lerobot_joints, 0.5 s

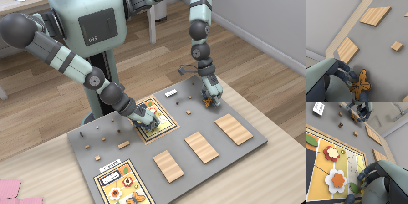R joints 123 14 35 102 9 0 -51, 520 -22 819, 0 0 -100, 64 77 0, 20, tips 14 16 90, 14 62 91, 6 36 62, -8 34 55. L joints 128 37 31 108 33 14 -27, 550 242 823, 0 0 -100, -100 0 0, 21, tips 13 -15 90, 14 -62 91, 6 -37 58, -8 -35 51. Torso joints 629. Base. Camera 1006 -243 1516, -61 32 -73, 51 86 -5
{"right_j1.pos": 123.0, "right_j2.pos": 13.8, "right_j3.pos": 34.8, "right_j4.pos": 102.3, "right_j5.pos": 8.8, "right_j6.pos": -0.2, "right_j7.pos": -50.8, "right_grip.pos": 25, "right_thumb_x.pos": 13.6, "right_thumb_y.pos": 16.1, "right_thumb_z.pos": 90.4, "right_index_x.pos": 13.8, "right_index_y.pos": 61.6, "right_index_z.pos": 90.9, "right_middle_x.pos": 5.5, "right_middle_y.pos": 36.3, "right_middle_z.pos": 62.1, "right_ring_x.pos": -8.2, "right_ring_y.pos": 33.5, "right_ring_z.pos": 55.2, "left_j1.pos": 127.9, "left_j2.pos": 36.9, "left_j3.pos": 31.4, "left_j4.pos": 107.8, "left_j5.pos": 33.1, "left_j6.pos": 14.2, "left_j7.pos": -27.4, "left_grip.pos": 26, "left_thumb_x.pos": 13.3, "left_thumb_y.pos": -15.5, "left_thumb_z.pos": 90.1, "left_index_x.pos": 13.7, "left_index_y.pos": -61.7, "left_index_z.pos": 91.2, "left_middle_x.pos": 5.6, "left_middle_y.pos": -36.5, "left_middle_z.pos": 57.9, "left_ring_x.pos": -8.2, "left_ring_y.pos": -34.8, "left_ring_z.pos": 51.3, "t1.pos": 629.0, "forward.pos": 0.0, "left.pos": 0.0, "turn_left.pos": 0.0}

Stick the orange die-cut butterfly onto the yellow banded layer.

{"right_j1.pos": 123.1, "right_j2.pos": 14.0, "right_j3.pos": 34.7, "right_j4.pos": 102.7, "right_j5.pos": 9.0, "right_j6.pos": -0.1, "right_j7.pos": -50.8, "right_grip.pos": 20, "right_thumb_x.pos": 13.8, "right_thumb_y.pos": 18.8, "right_thumb_z.pos": 90.1, "right_index_x.pos": 13.8, "right_index_y.pos": 58.6, "right_index_z.pos": 91.0, "right_middle_x.pos": 5.5, "right_middle_y.pos": 36.3, "right_middle_z.pos": 59.6, "right_ring_x.pos": -8.2, "right_ring_y.pos": 34.0, "right_ring_z.pos": 53.2, "left_j1.pos": 130.1, "left_j2.pos": 36.2, "left_j3.pos": 32.1, "left_j4.pos": 108.6, "left_j5.pos": 35.4, "left_j6.pos": 12.9, "left_j7.pos": -25.1, "left_grip.pos": 22, "left_thumb_x.pos": 12.9, "left_thumb_y.pos": -16.6, "left_thumb_z.pos": 90.6, "left_index_x.pos": 14.2, "left_index_y.pos": -58.4, "left_index_z.pos": 90.5, "left_middle_x.pos": 5.5, "left_middle_y.pos": -36.5, "left_middle_z.pos": 57.8, "left_ring_x.pos": -8.2, "left_ring_y.pos": -34.9, "left_ring_z.pos": 51.3, "t1.pos": 628.8, "forward.pos": 0.1, "left.pos": -0.1, "turn_left.pos": 0.0}
